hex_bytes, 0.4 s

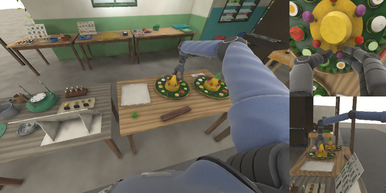R 369 672 924, 0 100 0, -48 0 88, 26, tips 0 -25 177, 15 23 178, -15 23 178. Base. Camera 1548, 0 72 69, 100 0 0

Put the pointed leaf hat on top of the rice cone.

8737DE49F7FC8007A4A4E80074F8008008AA8018008A9801800800800
